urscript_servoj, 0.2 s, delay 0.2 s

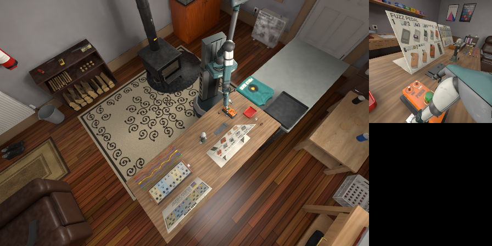R joints 20 24 139 -32 48, 523 -132 82, 47 30 -83, 55 -83 1, 71, tips 15 -12 123, 15 105 124, 6 43 74. Torso joints 640. Base. Camera 1134 -807 1551, -41 12 -90, 42 90 -7
servoj([0.3500, 0.4154, 2.4256, -0.5505, 0.8343])
rq_move(65)
set_thumb([0.015, -0.012, 0.123])
set_index([0.015, 0.105, 0.124])
set_middle([0.006, 0.043, 0.074])
set_torso([0.640])
set_base([0.000, 0.000, 0.0000])

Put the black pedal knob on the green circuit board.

servoj([0.3502, 0.1284, 2.4067, -0.2385, 0.8293])
rq_move(147)
set_thumb([0.015, 0.011, 0.125])
set_index([0.015, 0.084, 0.126])
set_base([0.000, 0.000, -0.0002])
